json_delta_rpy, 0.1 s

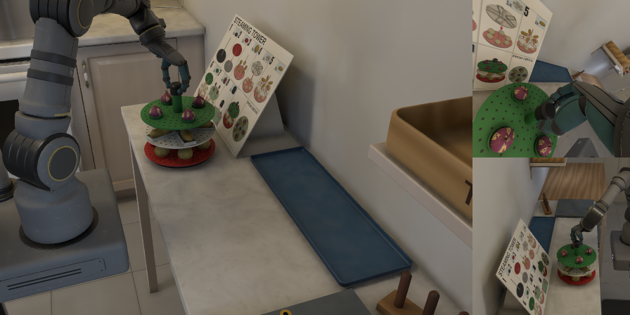R 369 267 191, 0 0 -100, 58 -82 0, 31, tips 13 17 104, 18 61 105, 3 60 105. Base. Camera 145 -779 639, 29 80 -53, 94 -34 1

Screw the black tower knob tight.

{"arm": {"rotation": {"roll": 0.0, "pitch": 0.1, "yaw": 12.0}, "grip": 0.40, "index": {"index_x": -0.3, "index_y": 1.5, "index_z": 0.0}}}
